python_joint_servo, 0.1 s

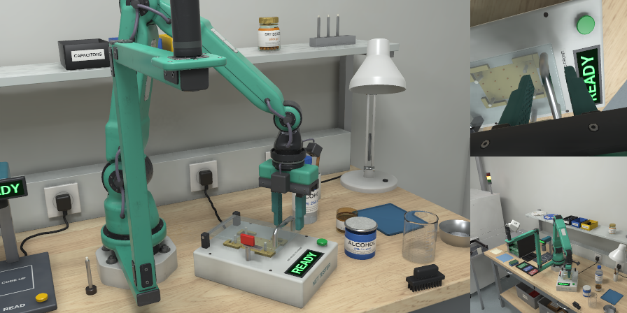R joints 30 6 128 46 -65, 285 -165 120, 0 0 -100, 57 -82 0, 38. Camera -176 -1009 560, 36 88 -30, 92 -39 -4
arm.servo_j([0.524, 0.104, 2.235, 0.801, -1.133])
arm.gripper.move(0.038)

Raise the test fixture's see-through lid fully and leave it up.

arm.servo_j([0.525, 0.110, 2.241, 0.786, -1.132])
